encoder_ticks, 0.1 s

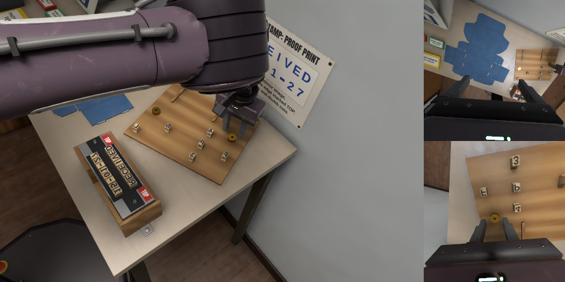R joints 90 29 -125 62 -58 15 -59, 587 -268 50, 0 0 -100, -13 99 0, 37. L joints 134 13 -133 72 -77 49 143, 571 153 396, 0 0 -100, 9 -100 0, 110. Torso joints 786. Base. Camera 145 -501 635, 51 34 -79, 64 -76 8
3070,2373,625,2756,1391,2219,1374,37,3576,2200,535,2872,1173,2609,3676,110,786,0,0,2048

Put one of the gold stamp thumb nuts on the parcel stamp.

3057,2366,623,2742,1400,2219,1372,37,3576,2199,535,2872,1173,2609,3676,110,786,0,0,2048
